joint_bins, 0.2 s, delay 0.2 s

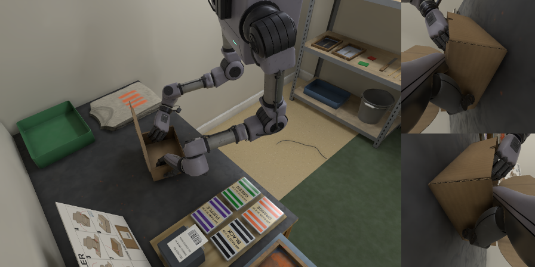R joints -11 -6 94 46 -54 -126, 420 -115 26, 67 3 -74, -1 100 3, 3, tips 11 39 123, 21 56 124, 5 58 125, -12 59 122, -31 59 109. L joints -15 -6 98 47 -52 -122, 402 117 32, 66 -3 -75, -6 99 -9, 4, tips 13 -40 122, 21 -58 123, 5 -59 124, -12 -61 121, -31 -62 109. Torso joints 612. Base. Camera 381 862 978, -14 -70 -70, -97 25 -6

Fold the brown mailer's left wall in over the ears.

128 128 128 128 128 128 0 128 128 128 128 128 128 128 128 128 128 128 128 128 128 128 129 128 123 131 131 124 0 128 128 128 128 128 128 128 128 128 128 128 128 128 128 128 128 128 128 128
